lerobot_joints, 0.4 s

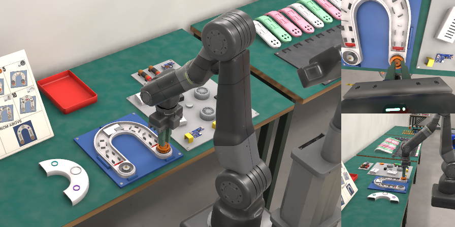R joints -12 22 113 0 46 2, 399 7 56, 0 0 -100, 18 -98 0, 15. Torso joints 354. Base. Camera -643 893 1259, 59 -51 -62, -62 -78 6
{"j1.pos": -12.2, "j2.pos": 21.5, "j3.pos": 112.9, "j4.pos": 0.1, "j5.pos": 45.7, "j6.pos": 1.8, "grip.pos": 13, "t1.pos": 354.5, "forward.pos": 0.0, "left.pos": 0.0, "turn_left.pos": 0.0}

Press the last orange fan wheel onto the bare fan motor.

{"j1.pos": 0.3, "j2.pos": 26.1, "j3.pos": 103.0, "j4.pos": 0.0, "j5.pos": 50.9, "j6.pos": -3.3, "grip.pos": 53, "t1.pos": 354.5, "forward.pos": 0.0, "left.pos": 0.1, "turn_left.pos": 0.0}
